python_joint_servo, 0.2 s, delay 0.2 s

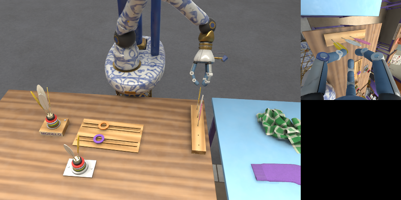R joints -42 22 41 114 -60 61 149, 302 386 198, 57 -2 -82, 68 -54 49, 25, tips 0 -20 146, 18 10 147, -18 10 146. Torso joints 571. Base. Camera 1155 207 885, -72 -5 -69, -7 100 1
arm.servo_j([-0.729, 0.385, 0.712, 1.989, -1.040, 1.062, 2.603])
arm.gripper.move(0.025)
arm.move_thumb(0.000, -0.020, 0.146)
arm.move_index(0.018, 0.010, 0.147)
arm.move_middle(-0.018, 0.010, 0.146)
torso.move(0.571)
base.move(0.000, 0.000, 0.000)

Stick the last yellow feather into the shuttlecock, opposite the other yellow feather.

arm.servo_j([-0.755, 0.446, 0.683, 2.029, -1.127, 1.017, 2.693])
arm.move_thumb(0.000, -0.021, 0.146)
